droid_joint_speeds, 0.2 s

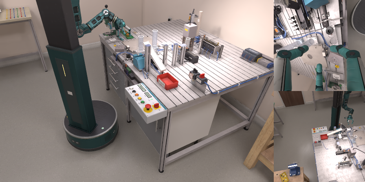R joints 27 -10 124 -40 -68 -118, 364 -235 206, 32 -27 -91, -6 95 -31, 70, tips 0 -44 153, 37 22 152, -37 22 152. Torso joints 807. Base. Camera -1108 -1016 887, 72 33 -61, 41 -91 -1

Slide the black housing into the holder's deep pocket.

[0.00, -0.01, -0.03, -0.01, 0.03, 0.03, 0.52, 0.000, 0.000, 0.000, 0.000, 0.000, 0.000, 0.000, 0.000, 0.000, -0.094, 0.000, 0.000, 0.00]
